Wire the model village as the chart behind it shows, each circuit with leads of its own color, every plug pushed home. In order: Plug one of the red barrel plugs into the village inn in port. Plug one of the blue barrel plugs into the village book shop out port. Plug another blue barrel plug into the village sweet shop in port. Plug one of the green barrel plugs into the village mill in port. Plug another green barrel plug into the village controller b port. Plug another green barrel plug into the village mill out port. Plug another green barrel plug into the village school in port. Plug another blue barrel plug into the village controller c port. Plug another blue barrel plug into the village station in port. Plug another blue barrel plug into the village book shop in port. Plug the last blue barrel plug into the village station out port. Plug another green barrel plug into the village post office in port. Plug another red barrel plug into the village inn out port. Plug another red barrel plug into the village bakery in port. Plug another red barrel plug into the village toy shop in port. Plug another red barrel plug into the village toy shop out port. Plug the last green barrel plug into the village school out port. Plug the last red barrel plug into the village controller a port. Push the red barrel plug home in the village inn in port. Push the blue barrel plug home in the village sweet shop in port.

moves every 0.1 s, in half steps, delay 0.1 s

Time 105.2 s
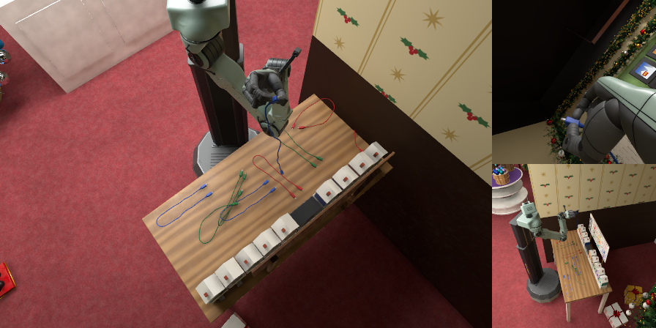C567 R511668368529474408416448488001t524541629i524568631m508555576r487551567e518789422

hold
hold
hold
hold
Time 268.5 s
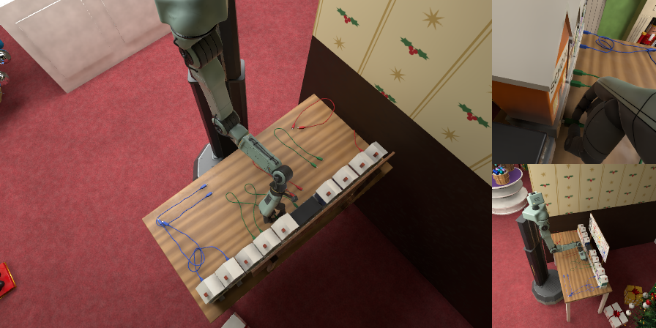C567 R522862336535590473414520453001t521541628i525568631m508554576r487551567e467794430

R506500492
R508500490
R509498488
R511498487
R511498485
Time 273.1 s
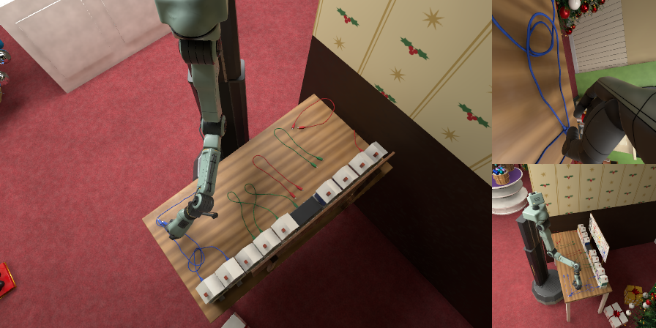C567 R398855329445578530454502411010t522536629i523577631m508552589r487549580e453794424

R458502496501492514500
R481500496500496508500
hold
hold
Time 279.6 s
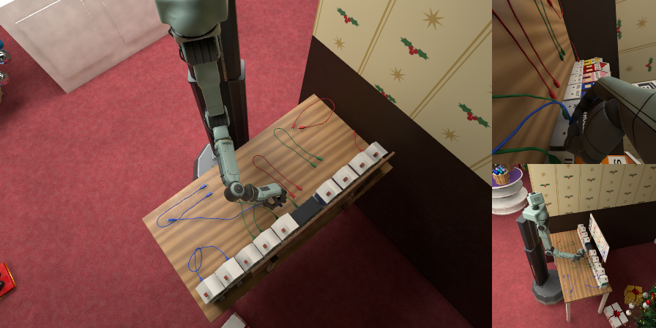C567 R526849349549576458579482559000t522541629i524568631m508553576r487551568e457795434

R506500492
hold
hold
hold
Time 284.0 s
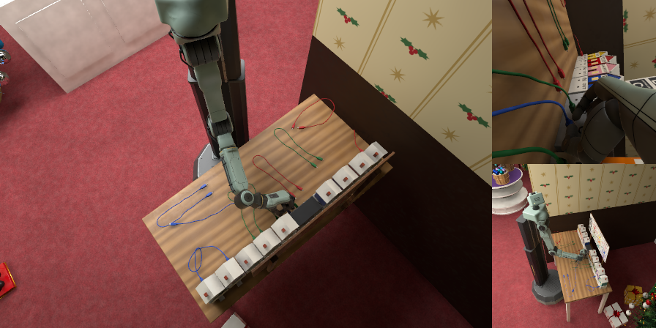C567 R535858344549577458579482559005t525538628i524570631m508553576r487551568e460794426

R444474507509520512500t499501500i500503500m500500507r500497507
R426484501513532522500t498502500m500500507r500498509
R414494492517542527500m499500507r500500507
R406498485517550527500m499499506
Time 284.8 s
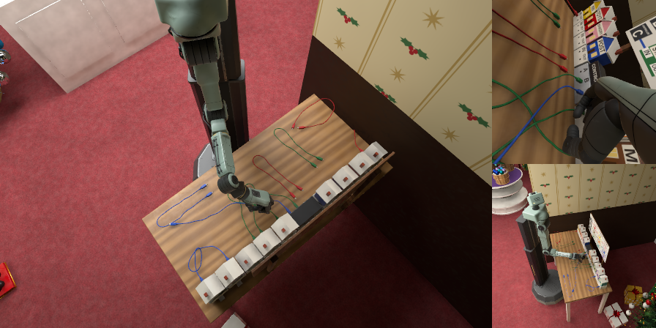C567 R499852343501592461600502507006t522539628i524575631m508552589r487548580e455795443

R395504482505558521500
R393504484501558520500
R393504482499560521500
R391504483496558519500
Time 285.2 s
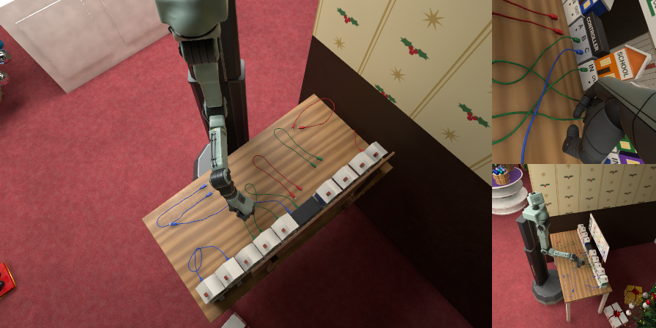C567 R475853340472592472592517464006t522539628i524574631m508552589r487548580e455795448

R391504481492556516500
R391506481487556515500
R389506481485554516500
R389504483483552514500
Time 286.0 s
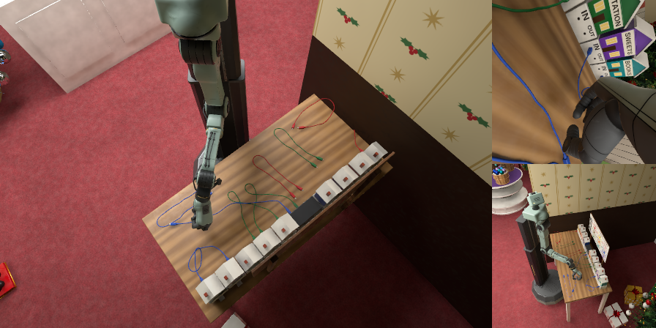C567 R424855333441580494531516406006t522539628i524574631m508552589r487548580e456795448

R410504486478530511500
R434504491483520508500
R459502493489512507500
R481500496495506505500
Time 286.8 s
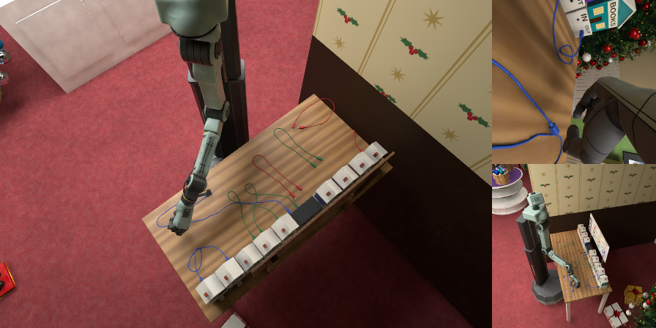C567 R402855330433574497505500400006t522539628i524574631m508552589r487548580e456795444

R504528499
R506538499500502500500
R504546499500504500500
R496542499
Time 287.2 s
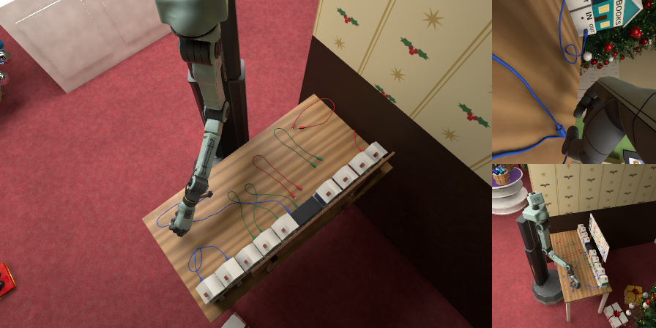C567 R403861330433574497503500400010t522536628i523577631m508552589r487548580e456795443

R488532501
R480518503
R474508502
R476502504
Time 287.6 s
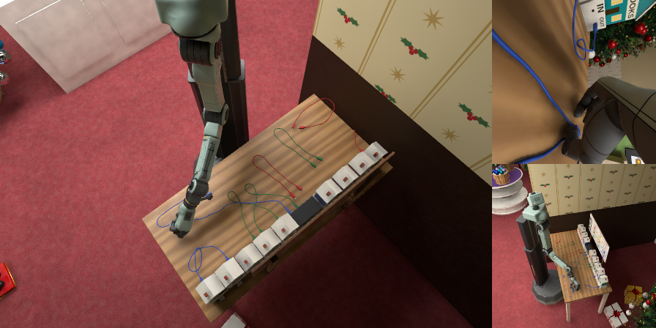C567 R400868330433574498502499400010t522536628i523577630m508552589r487548580e455795441

R482502504
hold
hold
Rt500500501
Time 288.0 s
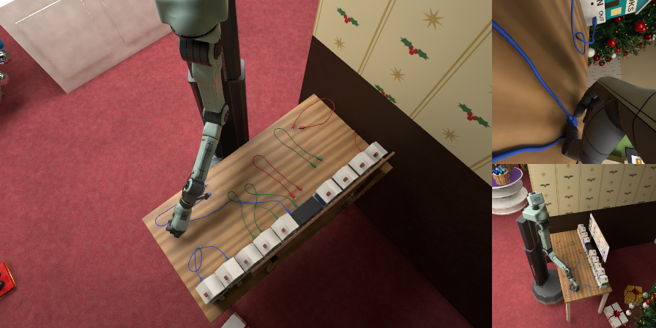C567 R397868331433574498502499400010t522536628i523577630m508552589r487548580e455795440

Ri500501501
hold
R504502501
R511502502t500499501
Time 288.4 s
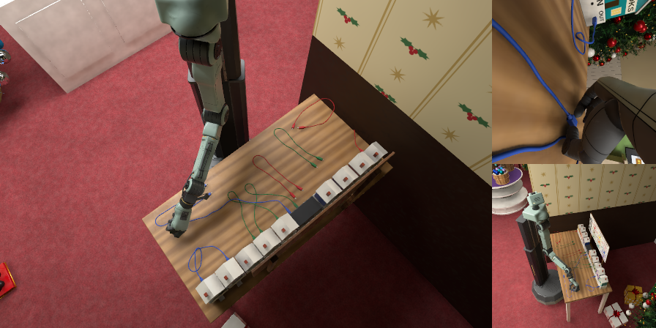C567 R397868331433574498502499400010t522536629i524577630m508552589r487548580e455795440

R515502501
R516502500t500499500
hold
R504502501
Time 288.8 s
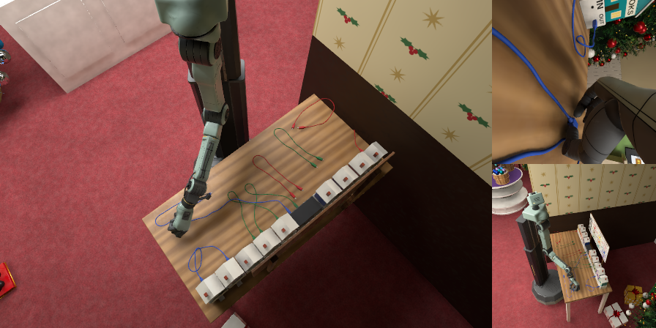C567 R399868331433574498502499400011t522535629i523577631m508552589r487548580e455795441

hold
hold
Rt500503500i500497500
Rt500505500i500495500
Ri501494500
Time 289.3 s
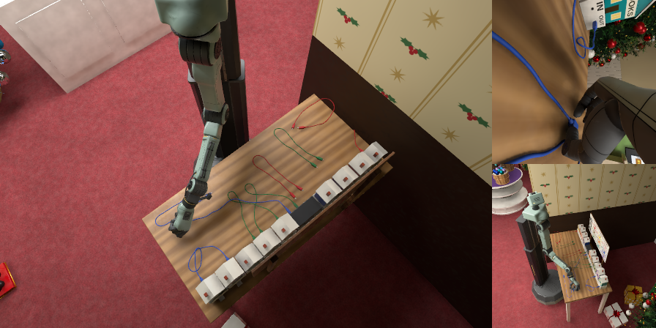C567 R400868331433574498502499400011t522535629i523577631m508552589r487548580e455795441

Ri501494500
Ri501494500
Ri500494500
Rt500502500i500494500
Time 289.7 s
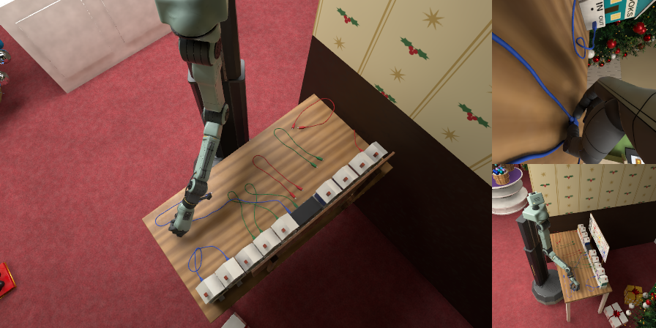C567 R400868331433574498502499400003t522540629i524571631m508552589r487548580e455795441

Rt501503497i501495497m500500499r500500499
Rt501510494i502490493m500500497r500500497
Rt502516491i503485490m500500496r500500496
R500500502m500500496
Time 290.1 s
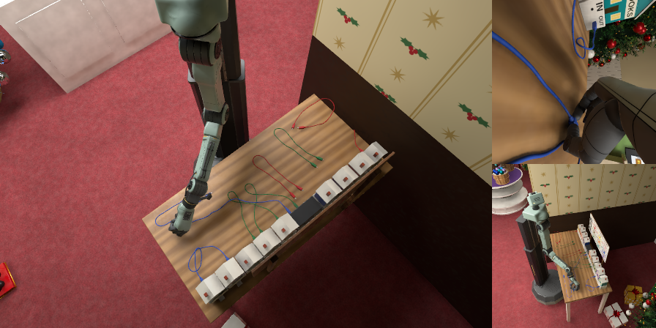C567 R400868331433574498502499400000t523541628i524568631m508552588r487548579e455795441

R505494503t501516493i503484491m500500496r500500496
R509484502t501515493m500500496
R515468503t501511496i502488494m500500496r500500497
R521458501500496500500t500506498i499492496m500500496r500501497
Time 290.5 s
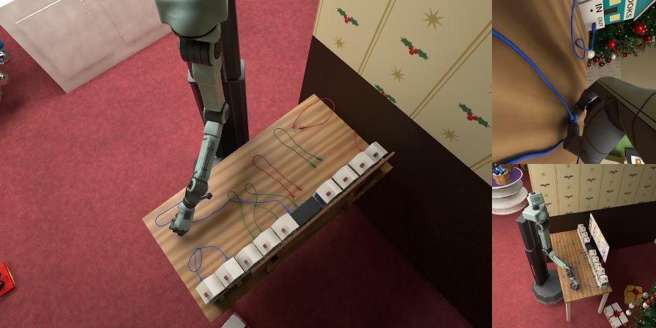C567 R401866331433574498502499400000t523542628i527568631m508552583r487548574e456795442

R531456499500488500500i499492495m500500496r500501497
R536460498500480500500t500509496i500490494m500500497r500501497
R540470497500470500500t501511495i502488493m500501497r500501497
R542478494500464498500t501513494i502486492
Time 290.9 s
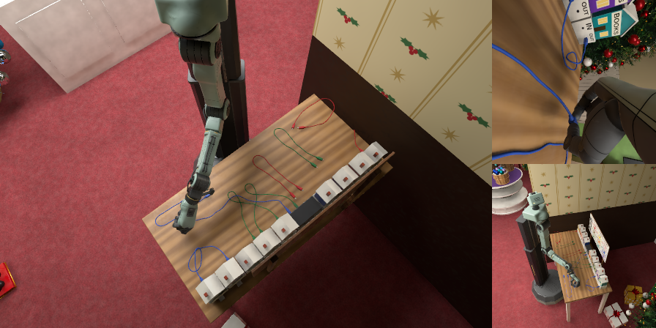C567 R407857331433574492511499401000t523542628i525568631m508552578r487549570e457795447

R542482494500462498500t502514493i503485490m500501498r500501498
R539486493498462499500t502516492i503483489r500502499
R537490493498464499500
R535492494500464498500
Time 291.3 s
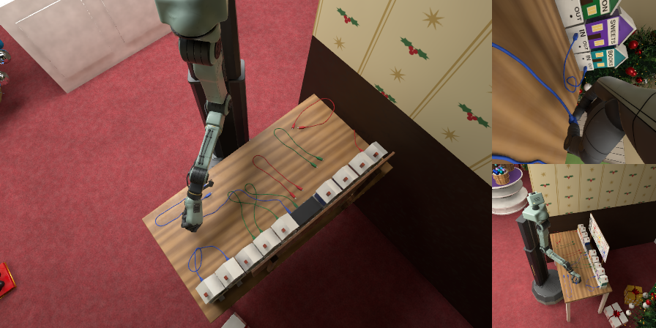C567 R417853329439574474538499408000t522542628i524569631m508554575r487551568e458794453

R537496493500462498500
R539498491498462499500
R537498491500462498500
R541500490500456498500
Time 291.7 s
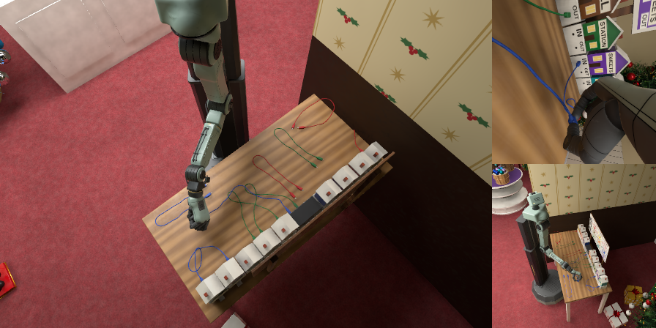C567 R426851327449574457563498422000t523542628i526568631m508554575r487552568e459794454

R547500489499450496500
R553500488499446496500
R556500485499442496500
R560500484501438496500
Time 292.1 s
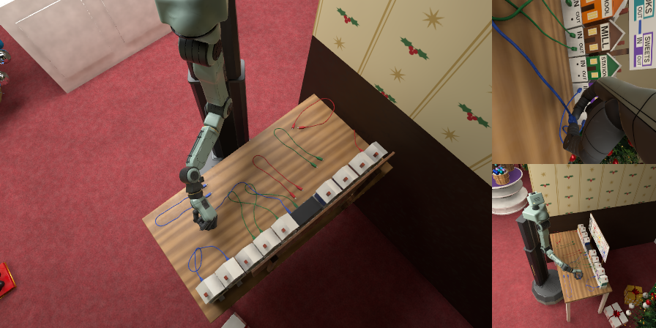C567 R437851324468574441586497450000t523542628i526568631m508554575r487552568e458795449

R561500481501436496500
R561500479501434496500
R561500479503434495500
R561498479503436497500
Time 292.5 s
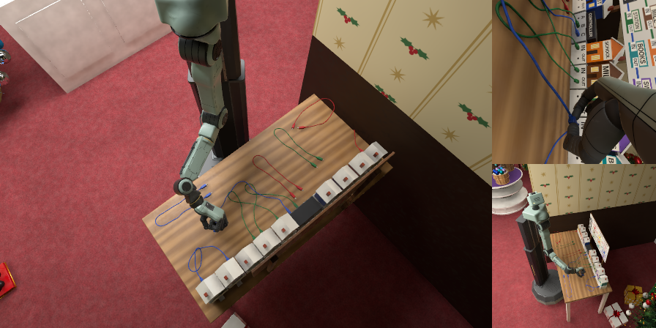C567 R452851320500574433600495495000t523542628i526568631m508554575r487552568e453795434

R561496479503436497500
R560494478503438497500
R557494472503446497500
R550496470503458497500
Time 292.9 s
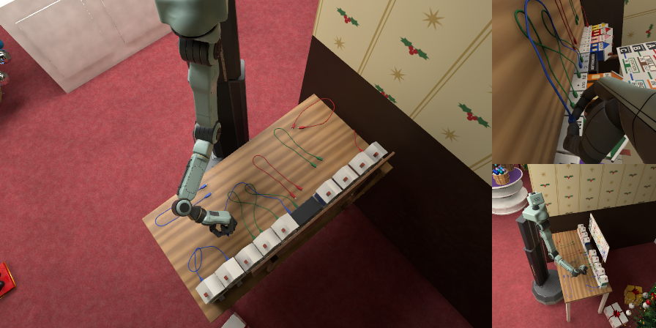C567 R467850315532574441591494542000t523542628i526568631m508554575r487552568e447791413

R542498470502474500500
R531500474502488500500
R518502481502496500500
R509502488t502514493i502484489
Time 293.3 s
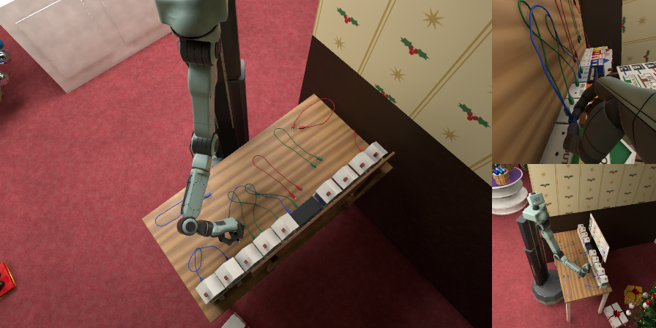C567 R477850309545575451579492560000t523542628i526568631m508554575r487552568e446785397

Rt501510496i501487492m500501500r499500499
Rt501506498i501492495m500501499
Rm500501500
hold
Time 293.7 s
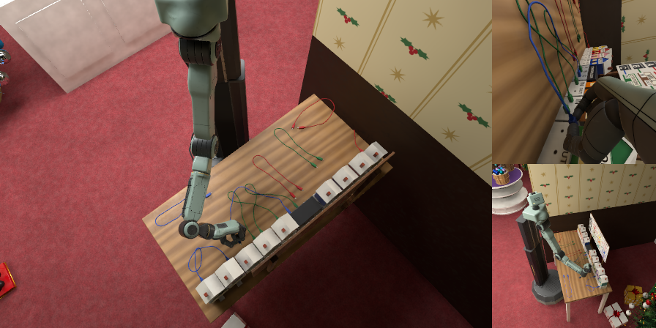C567 R478850308545575451579492560001t523541628i525568631m508554575r486552567e446784395

Rm500500501
R502510501
R507526503498498499500
R511536502
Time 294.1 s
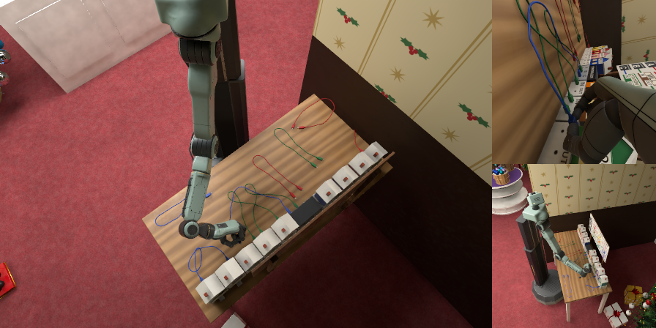C567 R479851308545575451579492560001t523541628i525568631m508555575r486552567e446784395

R513540501498498499500
R514534497t501508497i501490494r500500501
R516524490t501510496i502488493
R513510487t501511495i502487491
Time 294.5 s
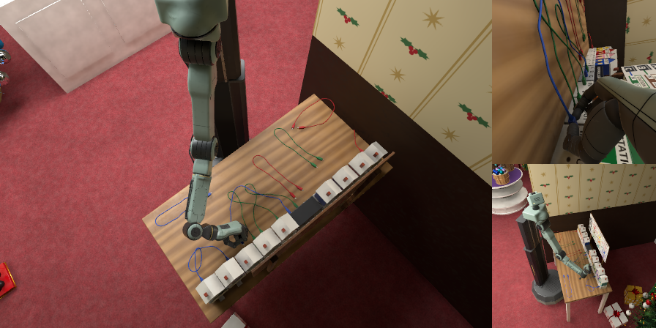C567 R482860307547573451578492562001t523541628i525568631m508555576r486552567e447781389

R511504487t501513494i502485490
R510500489t501512495i501487491
R510498489t500507497i500491494m500500499r500500499
R508500490t501506498i499492495
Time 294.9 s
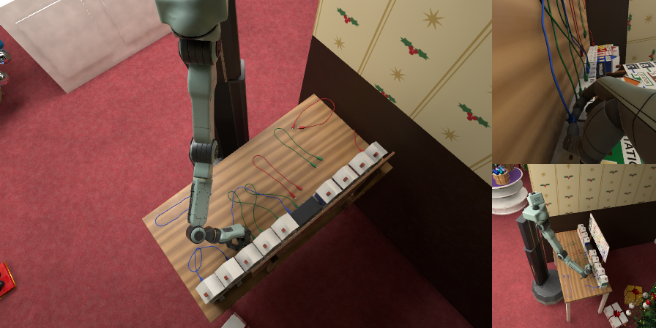C567 R484861305547573451578492562001t523542628i527568631m508555576r486552568e447779387

R506500490t501506498
R504498493t501508497
Rt500509496i501490494m500500501
R503500495t501511496i502488493r500500501
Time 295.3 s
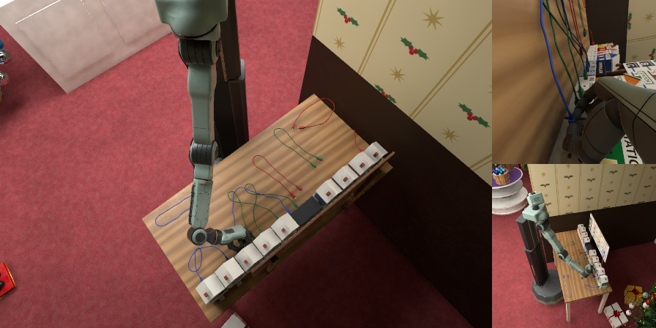C567 R485861304547574451578492562002t524541628i525568630m508555575r486552567e447778385

Rt501513495i503487492
Rt501515493i503485490
R504500493t501516493i502484490
R508500492
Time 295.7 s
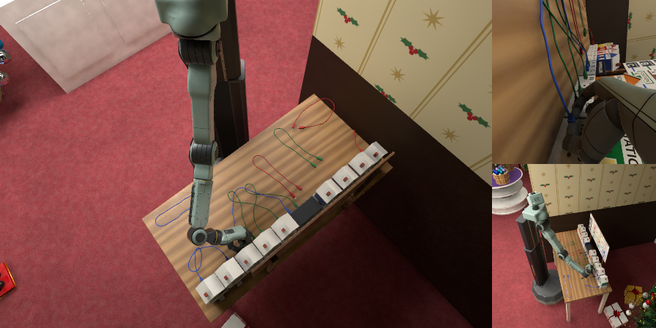C567 R485861303546573450578492562001t524541628i529567630m508555576r486552568e447778384

R509498488t501516493i501484490
R510498483
R512498481
R513498478
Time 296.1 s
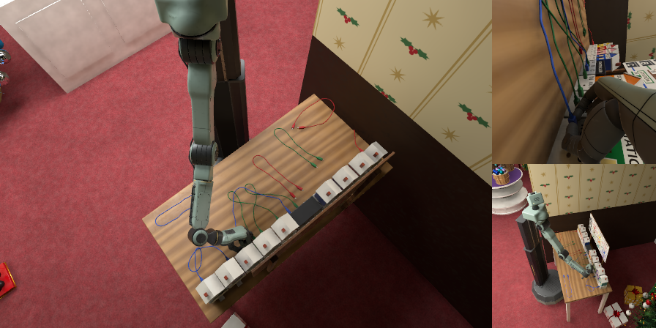C567 R486861303547574451578492562002t525541628i525568630m508555576r486552568e448777383

R510498483
Rt499517491i503484491
hold
hold
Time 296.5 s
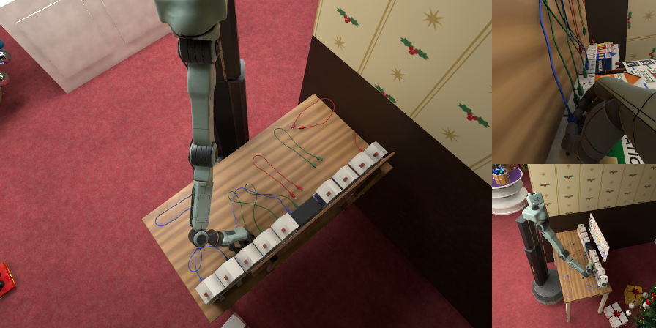C567 R487861302547574451578492562002t526541628i525568630m508555576r486552568e448775381

hold
hold
R504498493t499509496i500492496
R500498500t500500501i500499500
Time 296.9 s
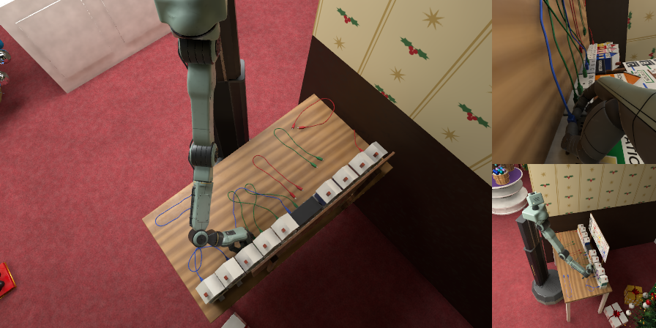C567 R487861302547573450578492562001t526541628i527568630m508555576r486552568e448776382

R499498502t500499500i500501500
hold
R497494503t500499499i500501499
R494486508t500499499i500501499
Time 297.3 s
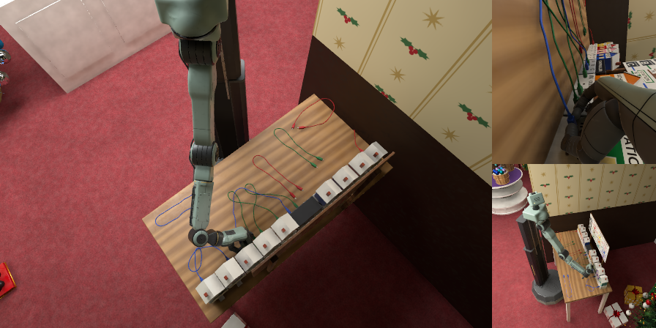C567 R487860302547573451578492562004t526539629i526569630m508555576r486552568e448777383

R485476516t500495500i500505500m500500501r500500501
R479468523502504501500t498495500i498508500m500499506r500498505
R472472531507512504500t498497501i498506501m500499507r501497508
R468478538510518508500t497500500m500500507r501497508
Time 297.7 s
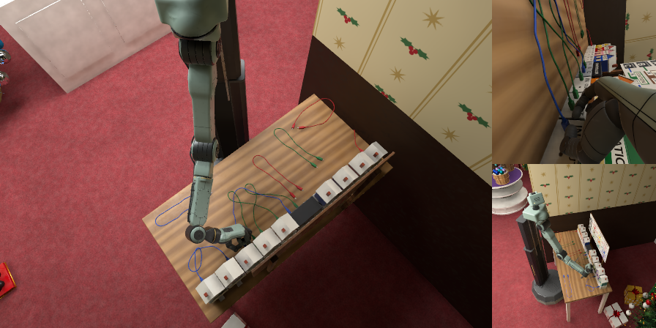C567 R484855305545574451579492561010t526535628i526574630m508554577r486551569e448782391

R461486544517528510500i499501500m500500507r501499506
R455494552524538515500m500499506r500500504
R450500557530546515500t499500500m500499505
R444502558534550513500
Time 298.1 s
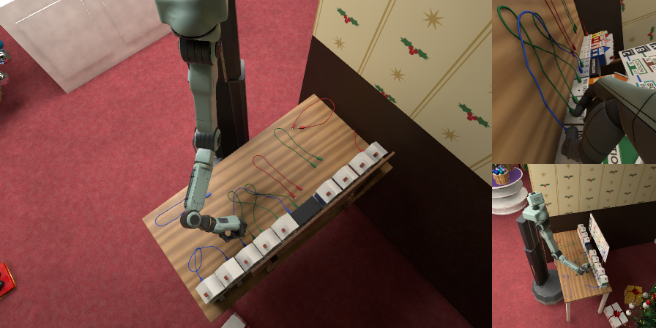C567 R473852317525585454592493537011t523535628i524577630m508553588r487549578e449791412

R442502559535550510500r500500501
R442502559537550508500
R442504557538550503500
R439506555537550500500
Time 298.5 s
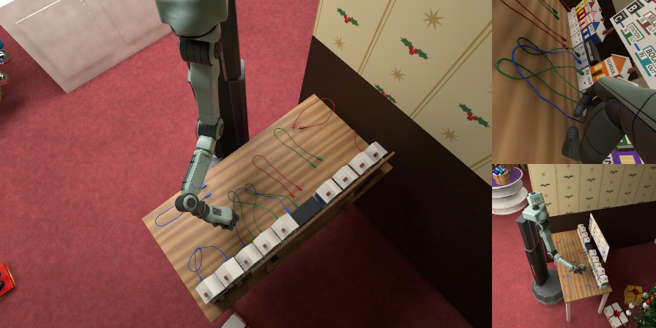C567 R461853329506596471600494503011t522535628i524577630m508553589r487549579e450793422

R438506558538550497500
R438504558537550493500
R435506556537550489500
R433506557536550485500
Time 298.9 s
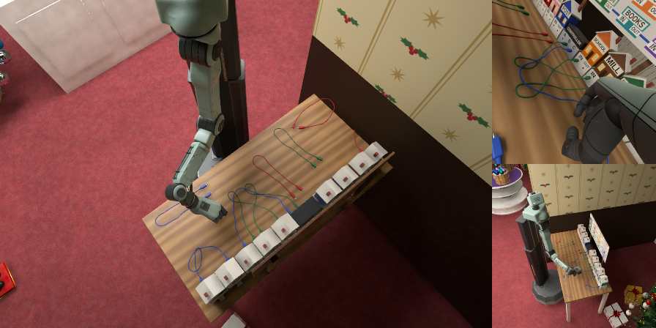C567 R447854343504600497593496463011t522535628i524577630m508553589r487549580e450794429

R434506559535550482500
R432508561532550480500
R434508559528548479500
R437508554524544478500
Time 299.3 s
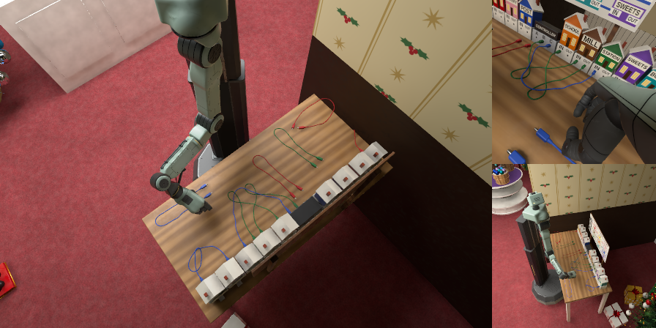C567 R433855357521596518571498430011t522535628i524577630m508553589r487549580e448795432

R449506545520536481500
R466504531513524487500
R481502517506512492500
R493502506
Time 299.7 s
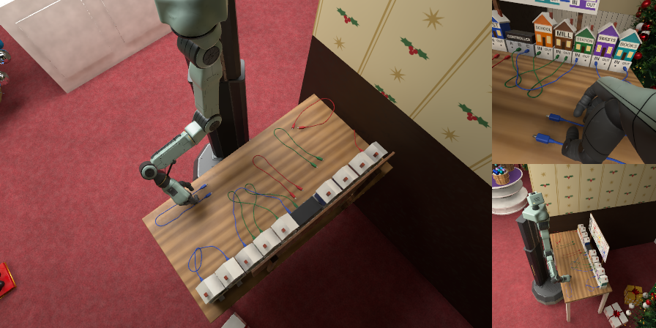C567 R423856367541588522548499413011t522535628i524577630m508553589r487549580e446794433

hold
R500500500
hold
R503502503
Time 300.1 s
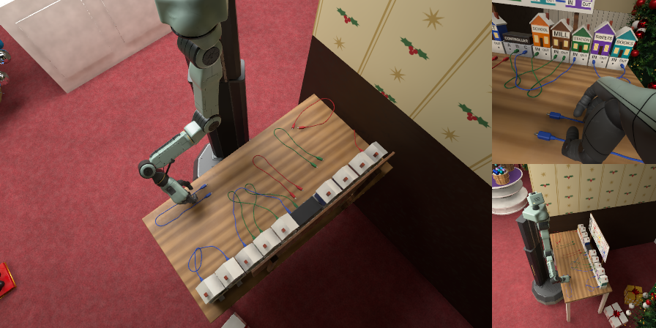C567 R422856368542588522547500412011t522535628i524577630m508553589r487549580e445794433

R509508510
R517518519498500499500
R525526529497500497500
R531530534495500495500
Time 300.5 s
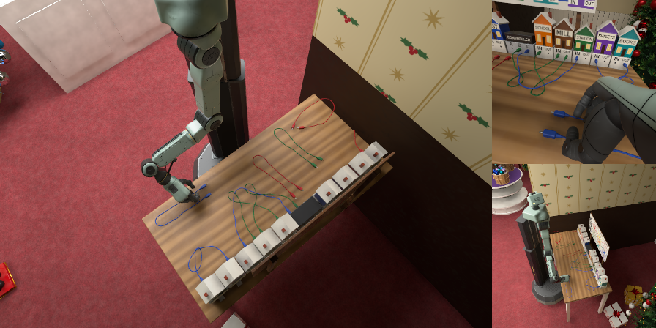C567 R425859371543588522547498412011t522535628i524577630m508553589r487549580e447795435

R530532532495500495500
R522530526
R514528515
R508522508500500500500
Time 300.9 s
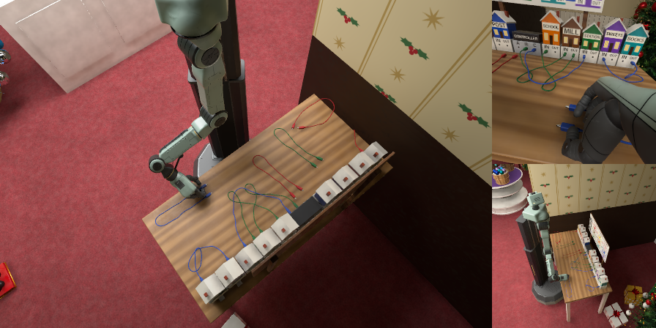C567 R431866377546587519547495412011t522535628i524577630m508553589r487549580e452795439

R503516503
R500510502
R500502500
hold
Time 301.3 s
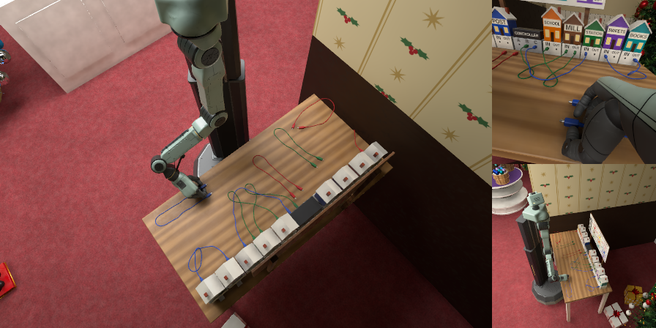C567 R431869378546587519547495412011t522535628i524577630m508553589r487549580e453795439

hold
hold
Rt500503500i500498500
Rt500504501i500496501
hold
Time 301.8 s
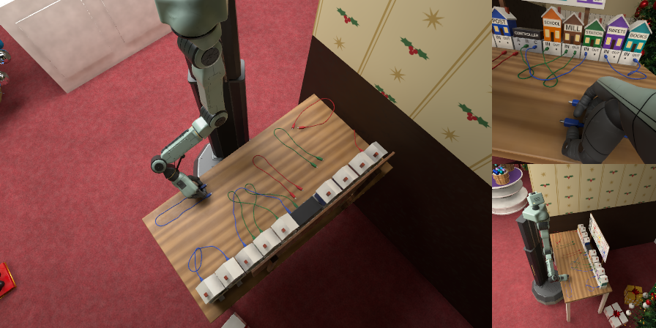C567 R431869378546587519547495412009t522537628i524576630m508553589r487549580e453795439

Rt500503500i500495500
Ri500495500
Ri501495500
Rt500502500i501495500
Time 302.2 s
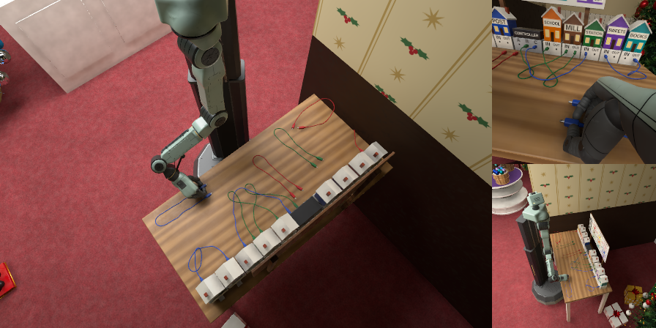C567 R431869378546587519547495412003t522540629i524570631m508553589r487549580e453795439

Rt500501499i500498498
Rt501508496i501492495m500500497r500500497
Rt502514492i503487491m500500496r500500496
R500498500t502516492i503486492
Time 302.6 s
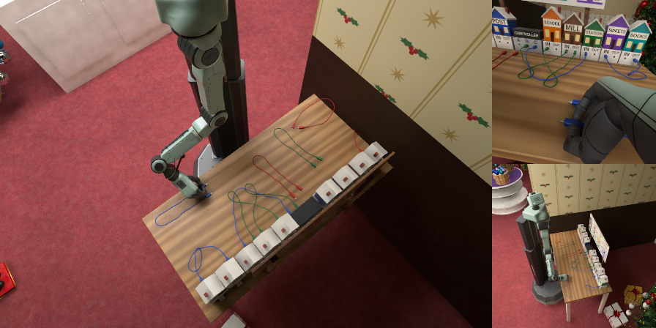C567 R431869378546587519547495412001t522541628i524569630m508553588r487549578e453795439

R500492500t502517492i503484491m500500496r500500497
R500480500m500500496r500500497
R502468500r500500497
R501458494500504500500m500500496r500501497
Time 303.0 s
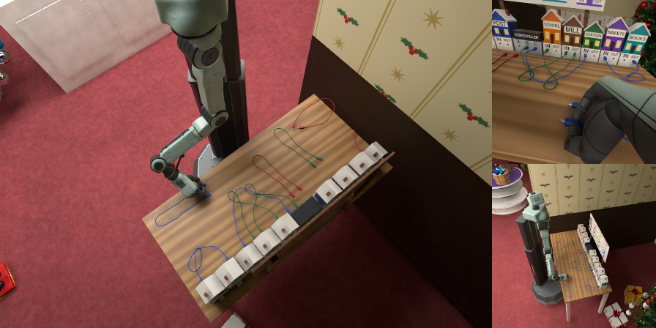C567 R431866378545587519547495412000t522542628i524569631m508553583r487549574e453795440

R501452479498512499500r500501497
R502454458498520499500m500500496r500501497
R503462434498532499500
R503470415497544497500m500501497r500501497
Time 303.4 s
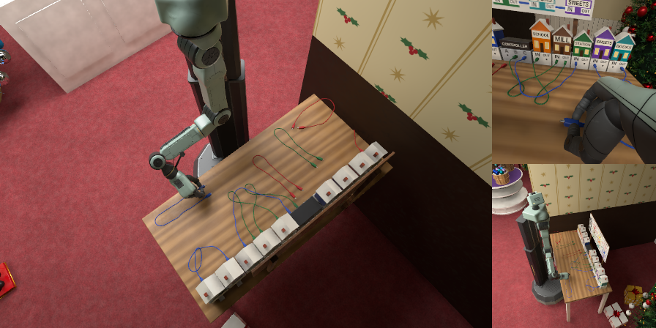C567 R432856371547587513536494407000t522542628i524569631m508553578r487550570e456795442

R504480403495550497500
R505488398493552497500
R505494398492554500500
R505498400492554502500
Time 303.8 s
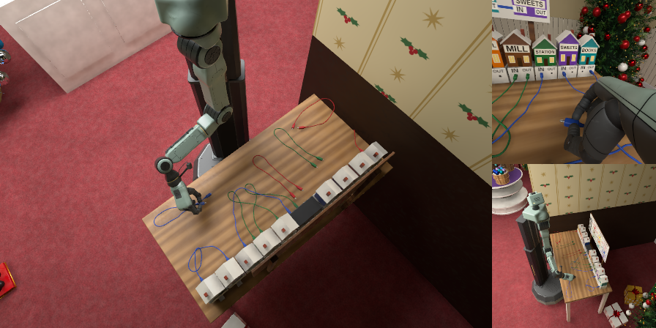C567 R433852348550586492500491400000t522542628i524569631m508554576r487551568e458795444

R506500402494552501500
R505500406494550501500
R504500421492542502500
R505498435493536504500
